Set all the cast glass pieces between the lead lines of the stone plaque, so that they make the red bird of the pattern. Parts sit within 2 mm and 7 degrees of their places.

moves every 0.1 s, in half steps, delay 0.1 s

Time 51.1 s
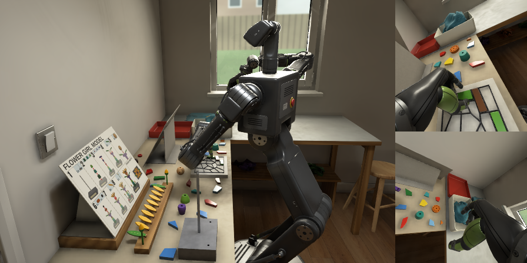C518 R554585683500600499418501557049t515502624i515588625m506543575r490540566l478539560e651534662 L514656620520598503514500401018t515476624i515430625m507456574r491460566l479461559e489618521

R490542494500490500500t500506500i500495500 L465432463499500503500
R477552492500480500500t500505500i500497500 L445430444498500504500
R462558490500468500500t500503500i500495500l500501499 L430430430499500505500
R450558489501460502500t500517498i501483498m500500497r500500498l501501498 L420430421
R446558490503456501500t500504500i500495500m500500499r500500499l501500500 L418432418499500503500
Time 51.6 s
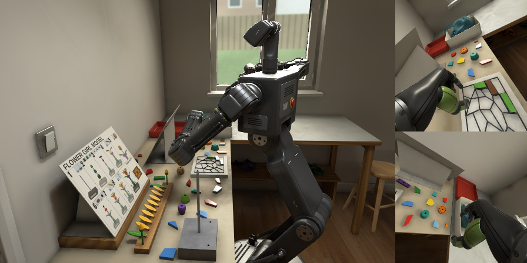C518 R548598682501600499409501541034t515512624i515579625m506543574r490540566l478539559e647543667 L501638608516599503514500401018t515476624i515430625m507456574r491460566l479461559e480610512

R447558489503456501500t500498500i500505500m500500501e441658527 L419432419499500505500
R446558487500456500500t500493501r500500501l500500501e439624514 L421440418499500505500
R442556487500456500500 L418446418499500505500
R441558485501454502500 L416466414499500505500
R442560487503454501500 L417484416499500505500
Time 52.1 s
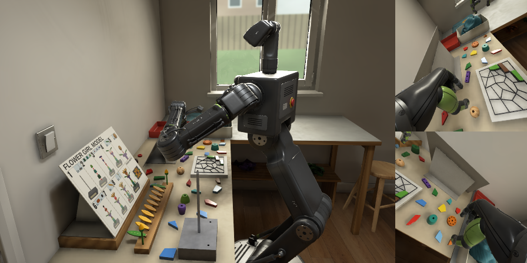C518 R532615679501600498400501501034t515513625i515580625m506543575r490540566l479539560e632579674 L479622586511599502514500401018t515476624i515430625m507456574r491460566l479461559e474594490

R443560489503456501500 L417494416499500505500
R443560489500456500500 L418498418499500505500
R443562489500454500500 L417498416499500505500
R443560489503454501500 L418500418499500505500
R444560491503454501500 L418500418499500505500
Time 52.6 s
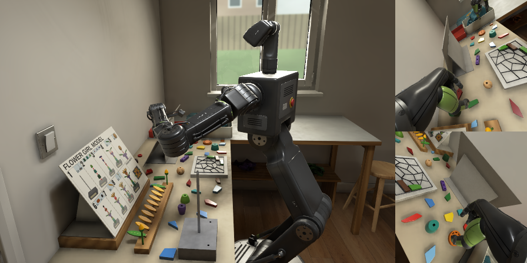C518 R516632675501600499409501458034t515513625i515580625m506543575r490540566l479539560e612595673 L456621564506600501514500401018t515476624i515430625m507456574r491460566l479461559e478582470

R444562491501454502500 L419498415499500505500
R444562491501456502500 L421498418499500505500
R447560491503458501500 L429498425499500505500
R459558493503464501500 L446498441499500505500
R472554495501474502500 L463498459
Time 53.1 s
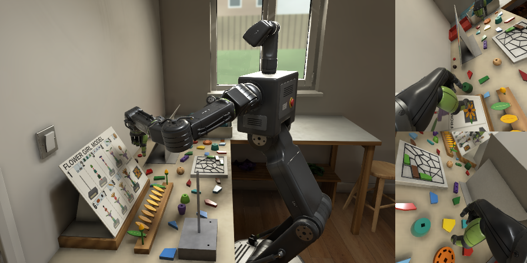C518 R501649672501600499434500425034t515513625i515580625m506543575r490540566l479539560e587600668 L435621543501600500514500401018t515476624i515430625m507456574r491460566l479461559e482574461

R487542498501484502500 L481498479499500503500
R497526499 L496496493
R503512501
L503496501
hold
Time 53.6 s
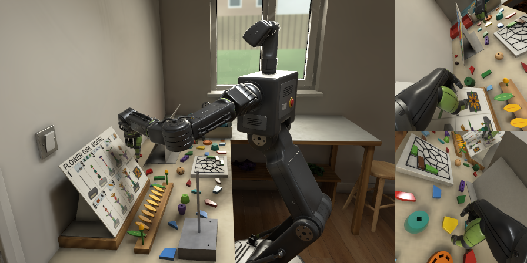C518 R498658671500600500442500419034t515513625i515580625m506543575r490540566l479539560e578602665 L431621539500600500514500401018t515476624i515430625m507456574r491460566l479461559e483574460

hold
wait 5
R505496501 L505498501
hold
hold
hold
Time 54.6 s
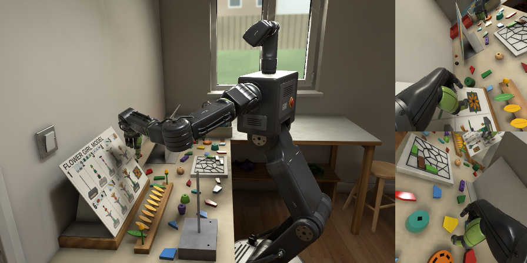C518 R499657672500600500441500419034t515513625i515580625m506543575r490540566l479539560e579602665 L431622540500600500514500401018t515476624i515430625m507456574r491460566l479461559e483574460

R506508494499498498500
R510518490499494498500
R512526489
R511528491500496500500
R507528496
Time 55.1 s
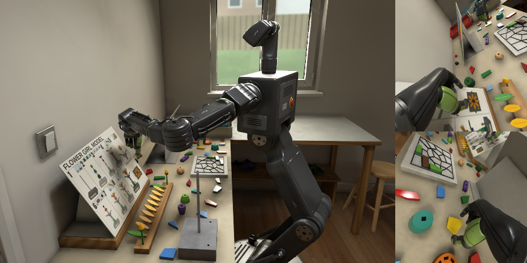C518 R500662670501600499444500417034t515513625i515580625m506543575r490540566l479539560e579603664 L431622540500600500514500401018t515476624i515430625m507456574r491460566l479461559e483574460

R504522500
R503516501
R503510501
R502504499
hold
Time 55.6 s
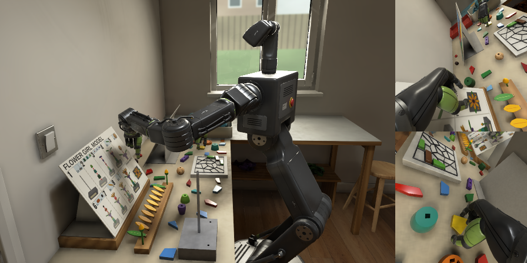C518 R500667669501600499444500417034t515513625i515580625m506543575r490540566l479539560e578604662 L431622540500600500514500401018t515476624i515430625m507456574r491460566l479461559e483574461

hold
R503496501i500501501
R503494501t500506500i500496501
R503494501i500495500
R503494501t500505500i500495500
Rt500504500i500494500
Rt500504500
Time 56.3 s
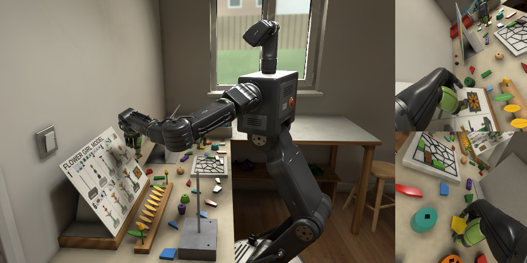C518 R501666669501600499444500417026t515518625i515576626m506543575r490540566l479539560e578604663 L431622540500600500514500401018t515476624i515430625m507456574r491460566l479461559e483574461

Rt500501500i500498500
Rt500505499i500495499m500500498r500500498l500500499
Rm500500497r500500497l500500497
Rt500507499i500493499m500500497r500500497
Rm500500497r500500497l501500497
Rm500500497
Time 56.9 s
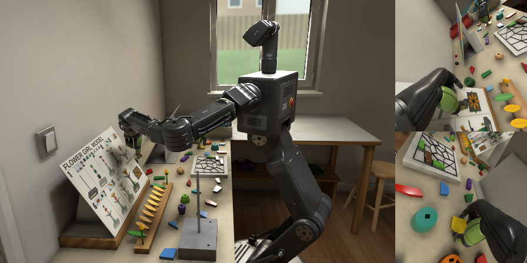C518 R501666669501600499444500417024t515519625i515573626m506543571r490540563l479539557e578604663 L431622540500600500514500401018t515476624i515430625m507456574r491460566l479461559e483574461

Ri501493499m500500497r500501498l500501498
Rm500500497r500501498
Rt500507499m500501498l500501498
R502498499r499501498e497486511
Re499476519
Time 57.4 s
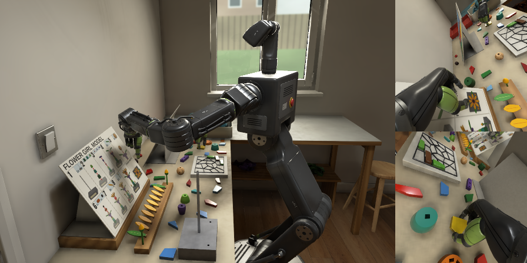C518 R500666669501600499444500417024t515520625i515573626m506544567r490541560l479541554e578604663 L431622540500600500514500401018t515476624i515430625m507456574r491460566l479461559e483574460

R503498501498500501500e499472519
Re498474517
Re498474517
Re497474515
R503498498e495474515
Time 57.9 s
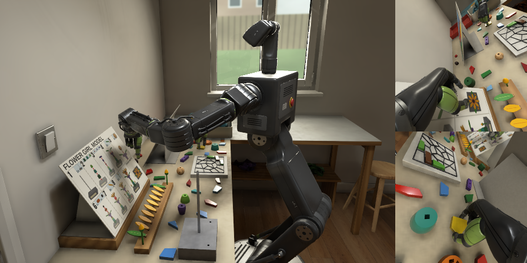C518 R500666669501600499445500417024t515520625i515573626m506544567r490541559l479541553e579598667 L431622540500600500514500401018t515476624i515430625m507456574r491460566l479461559e483574460

R503496498e495476512 L503496501
R504486500e500482512
R503472498500502500500
R501454495500508500500
R502446487498520501500
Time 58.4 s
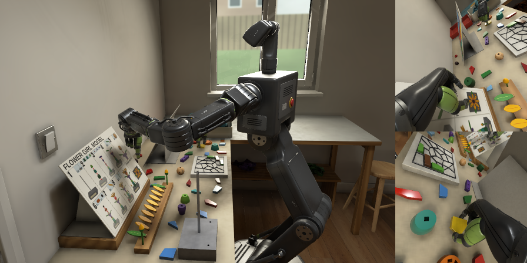C518 R501662669501600500444500417024t515520625i515573626m506544567r490541559l479541553e580592671 L431622540500600500514500401018t515476624i515430625m507456574r491460566l479461559e483574461

R503454477498538501500
R503470468499552498500
R503486461499562498500
R504494459500564500500e540482514
R504496459498562501500e528478512 L503498501e498494501
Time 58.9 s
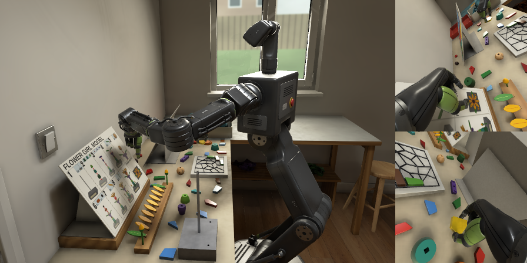C518 R501654662502600500414502448024t515520625i515573626m506544567r490541559l479541553e592588676 L431621540500600500514500401018t515476624i515430625m507456574r491460566l479461559e483574460

R502496460498560501500e515488505
R502498460498558501500
R502500460499558498500
R500498461500562500500
R500498461502566499500
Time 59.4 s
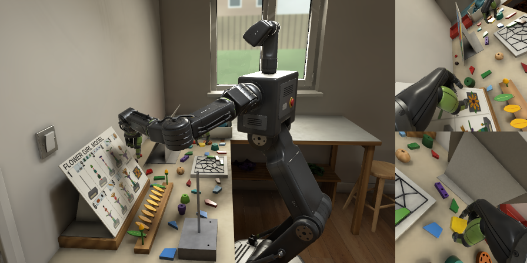C518 R501654652502600499400502501024t515520625i515573626m506544567r490541559l479541553e597587677 L431621540500600500514500401018t515476624i515430625m507456574r491460566l479461559e483573460

R500498461502568499500
R499498462503568501500
R500500461501568502500
R500500461500566500500e443546457
R502502460501566497500e434542450
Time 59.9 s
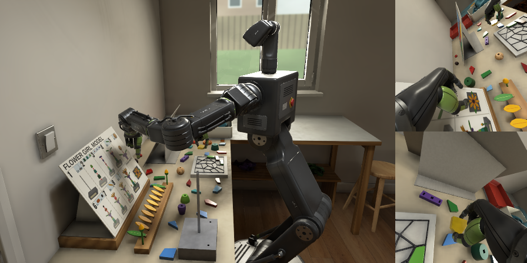C518 R500654641500600499420501559024t515520625i515573626m506544567r490541559l479541553e589601668 L431622540500600500514500401018t515476624i515430625m507456574r491460566l479461559e482573460

R500500461502566496500t502507499m500500499e432542442
R502502460501566497500e434542434
R502500460502568499500e436538428
R501500462501560497500e438522441
R501500465499550498500e420462486
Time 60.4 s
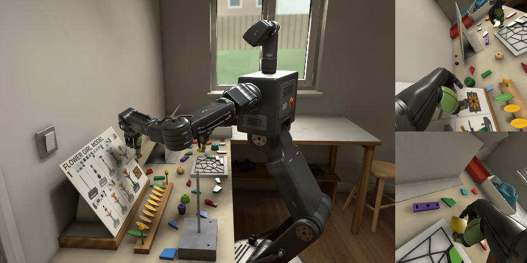C518 R500654629500600499468501595024t516520625i515573626m506544566r490541559l479541553e573612653 L431621540500600500514500401018t515476624i515430625m507456574r491460566l479461559e482573461

R502502471499546498500e404410518
R504500475501554497500e401398508
R505500469500560496500e408416481
R504500470501556497500t499507499e430444471
R503502477499544498500e456472472
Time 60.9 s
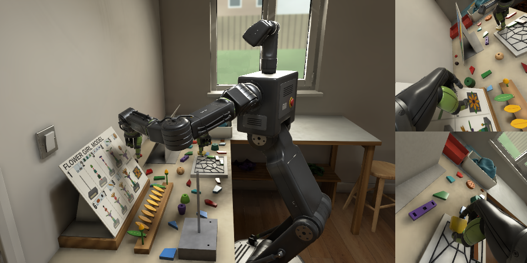C518 R500654621501600501516499599024t516520625i515573626m506544566r490541559l479541553e551595651 L431622540500600500514500401018t515476624i515430625m507456574r491460566l479461559e482573461

R505504488499526498500e477490481
R504502495499512498500e490496490
hold
hold
hold
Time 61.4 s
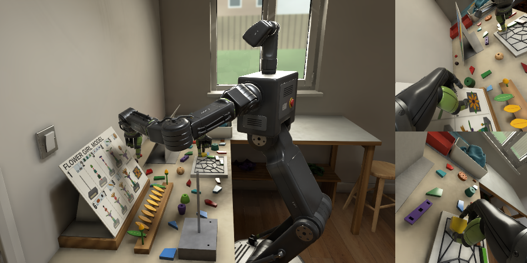C518 R501655619502600500532499595024t515520625i515573626m506544566r490541559l479541553e545592647 L431621540500600500514500401018t515476624i515430625m507456574r491460566l479461559e482573460

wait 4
R500502500
R499506498
R500510496
R501510497499500503500
R502510499
